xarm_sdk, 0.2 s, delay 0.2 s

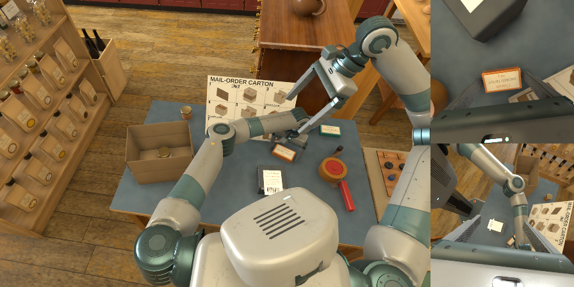R 498 -73 480, -12 44 -89, 97 26 0, 122. L 659 -135 17, 0 1 -100, 39 92 0, 122. Base. Camera -14 87 1029, 56 10 -82, 14 -99 -2
right.set_servo_cartesian([498.4, -72.7, 479.8, -179.9, -27.0, 104.8])
right.set_gripper_position(813)
left.set_servo_cartesian([659.5, -134.7, 17.3, 179.7, -0.1, 156.8])
left.set_gripper_position(810)
base.move(0.0, 0.0, 0.0)

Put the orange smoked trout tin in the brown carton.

right.set_servo_cartesian([498.5, -72.7, 479.8, -179.8, -26.9, 104.8])
left.set_servo_cartesian([659.4, -134.2, 17.0, 179.9, 0.3, 156.8])
left.set_gripper_position(571)
